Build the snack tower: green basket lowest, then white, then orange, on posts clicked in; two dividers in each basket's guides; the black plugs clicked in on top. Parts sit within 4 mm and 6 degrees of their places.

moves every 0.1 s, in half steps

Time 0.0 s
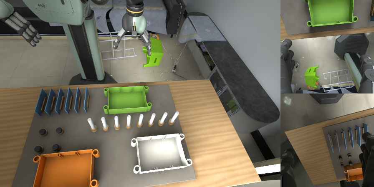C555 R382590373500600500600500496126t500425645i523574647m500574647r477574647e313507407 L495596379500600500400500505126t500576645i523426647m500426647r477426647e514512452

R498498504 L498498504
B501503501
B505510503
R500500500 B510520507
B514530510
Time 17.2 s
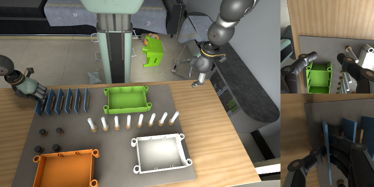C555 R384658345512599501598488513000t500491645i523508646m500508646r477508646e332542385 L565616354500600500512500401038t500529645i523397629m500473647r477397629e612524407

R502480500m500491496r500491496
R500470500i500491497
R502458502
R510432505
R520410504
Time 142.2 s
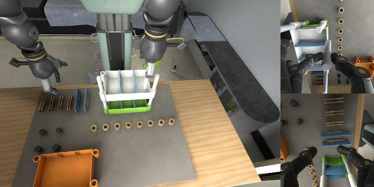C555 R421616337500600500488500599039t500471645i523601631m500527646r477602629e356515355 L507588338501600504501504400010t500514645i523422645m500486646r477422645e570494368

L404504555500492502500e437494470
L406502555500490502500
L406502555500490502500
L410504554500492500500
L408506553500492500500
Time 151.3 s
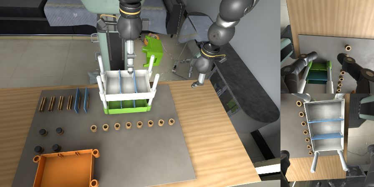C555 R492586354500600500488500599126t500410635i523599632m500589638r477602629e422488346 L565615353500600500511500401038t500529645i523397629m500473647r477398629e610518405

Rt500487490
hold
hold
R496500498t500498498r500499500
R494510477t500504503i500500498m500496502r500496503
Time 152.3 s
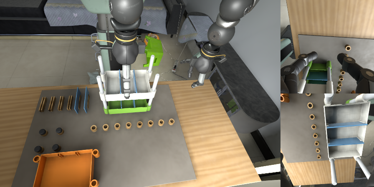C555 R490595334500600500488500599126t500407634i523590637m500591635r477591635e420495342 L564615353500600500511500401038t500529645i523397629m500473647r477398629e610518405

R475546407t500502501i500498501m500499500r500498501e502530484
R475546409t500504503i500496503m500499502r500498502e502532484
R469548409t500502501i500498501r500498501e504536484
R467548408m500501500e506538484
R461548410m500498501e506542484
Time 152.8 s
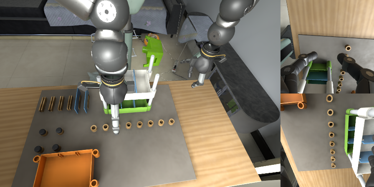C555 R484607311499600500488500599126t500411636i523587638m500590637r477588638e421504338 L565615353500600500511500401038t500529645i523397629m500473647r477398629e610518405

R456548415m500498501e503542486
R449546421
R445546424498500498500e492560481
R435546429e480570480
R426548437e481564484
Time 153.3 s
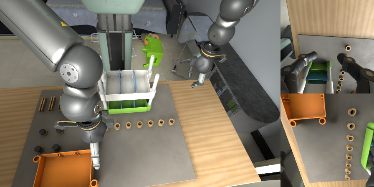C555 R469622286500600501488499599126t500411636i523588638m500588638r477587638e419518333 L565615353500600500511500401038t500529645i523397629m500473647r477398629e610518405

R417546442e479560488
R416544450e477554492
R414548455e480560496
R418550456e490562497
R422556458e502568496
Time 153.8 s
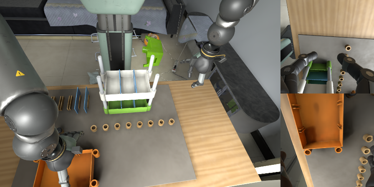C555 R447636271500600500488500599126t500411636i523588638m500588638r477587638e412533331 L564615353500600500511500401038t500529645i523397629m500473647r477398629e610518405

R429560461e520572500
R452552475e528566505
R477536490
R490518499
hold
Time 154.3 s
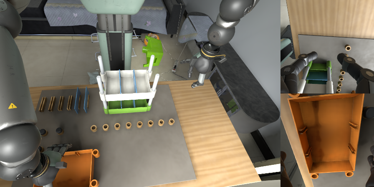C555 R436648264500600500488500599126t500411636i523588638m500588638r477587638e416546332 L565615353500600500511500401038t500529645i523397629m500473647r477398629e610518405

hold
hold
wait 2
R497498506
R497498508
hold
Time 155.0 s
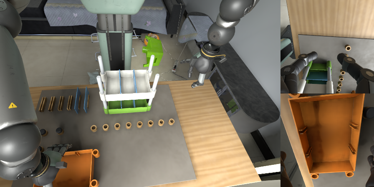C555 R436648264500600500488500599126t500411636i523588638m500588638r477587638e415546332 L565615353500600500511500401038t500529645i523397629m500473647r477398629e610518405

hold
hold
R501502508t500501501i500498502m500497502r500498502
R503508512500498500500t500503502i500497503m500495503r500497503
R501520510i500496503r500496503
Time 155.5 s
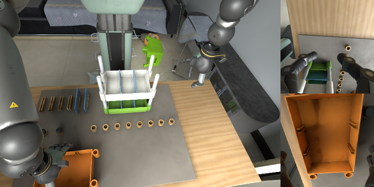C555 R437649266500600500487500599126t500412637i523586639m500585640r477586640e414546332 L565615353500600500511500401038t500529645i523397629m500473647r477398629e610518405

R497532506t500503503i500495504m500496503r500494504
R498538504i500494504m500497503r500494504
R500538504t500504502i500494503m500497502r500494503
R498530504t500507504i500493504m500495503r500494503
R498516504t500507504i500494503m500494503r500494503
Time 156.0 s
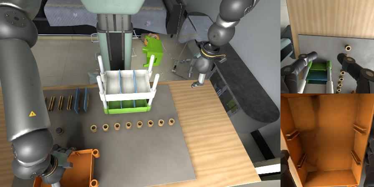C555 R437659266500600501487499599126t500417640i523579644m500581643r477579644e420554333 L565615353500600500511500401038t500529645i523397629m500473647r477398629e610518405

R498506504t500503502i500501500m500495503r500500501
Rm500501500r500501500
Rt500510504i500492503m500495502r500493502
Rt500522508i500484506m500488504r500485505
R498500504t500532509i500479507m500481506r500480506
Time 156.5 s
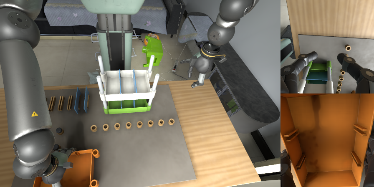C555 R437659266500600500487500599126t500421643i523578644m500578644r477578644e421555334 L564615353500600500511500401038t500529645i523397629m500473647r477398629e610518405

hold
R498492504i500480506r500482506
R498482504
R497458506i500481506
R497430508
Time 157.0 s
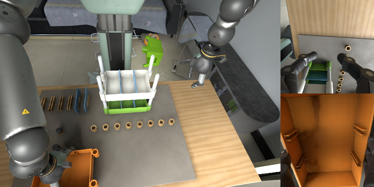C555 R437654266500600500487500599126t500421643i523576645m500576645r477576645e417551332 L565615353500600500511500401038t500529645i523397629m500473647r477398629e610518405

R499406512
R502394516
R508392521
R512392523
R515398530
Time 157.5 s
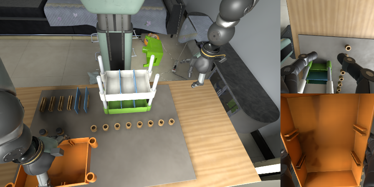C555 R439629269500600499487501599126t500421643i523576645m500576645r477576645e404531332 L564615353500600500511500401038t500529645i523397629m500473647r477398629e610518405

R521396536e485430509
R524402546e489430511
R529404553e488426517
R532414559e494428520
R538422564e502428522
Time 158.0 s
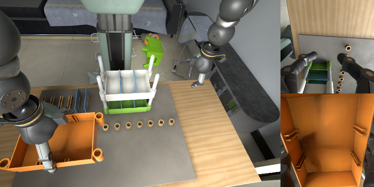C555 R448601283500600499487501599126t500421643i523576645m500576645r477576645e398511336 L564615353500600500511500401038t500529645i523397629m500473647r477398629e610518405

R543430571e506436523
R547438577e510440523
R548446581e510450521
R552452585e514452521
R552462587e518458520
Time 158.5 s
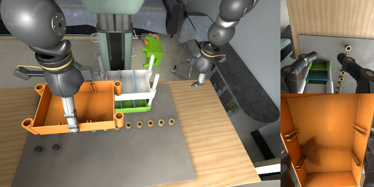C555 R460587302500600499487501599126t500421643i523576645m500576645r477576645e399495343 L565615353500600500511500401038t500529645i523397629m500473647r477398629e610518405

R554468590502500500500e521468514
R553474592e521480510
R555476592e525484506
R555478592e532486505
R556478590e536486505
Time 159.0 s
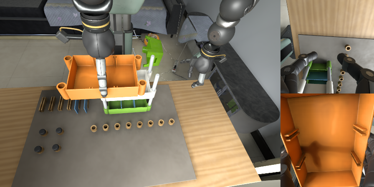C555 R476580329500600499487500599126t500421643i523576645m500576645r477576645e405488346 L565615353500600500511500401038t500529645i523397629m500473647r477398629e610518405

R555484592e542490504
R553490592e546492504
R554500590
R548510583
R533522555
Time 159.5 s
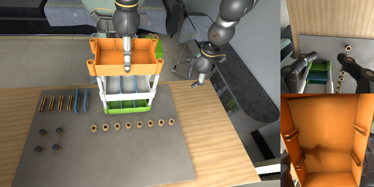C555 R491580352500600500487500599126t500421643i523576645m500576645r477576645e418486347 L565615353500600500511500401038t500529645i523397629m500473647r477398629e610518405

R515526530
R501516510
hold
hold
hold
